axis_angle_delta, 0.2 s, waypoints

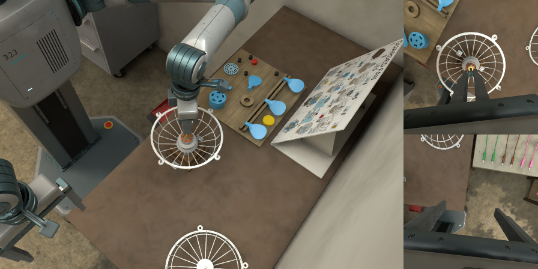R 508 -269 237, 0 0 -100, 0 -100 0, 128. L 528 143 163, 0 -1 -100, 69 -72 0, 15. Base. Camera 841 -210 952, -29 40 -87, 78 63 3

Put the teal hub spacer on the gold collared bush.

right position: 0.0 0.0 0.0; rotation: -0.37 -0.93 0.02 0.1
left position: 0.0 0.0 -1.3; rotation: -0.27 -0.96 0.04 0.1; gripper: 1.1
base: 0.0 0.0 0.0
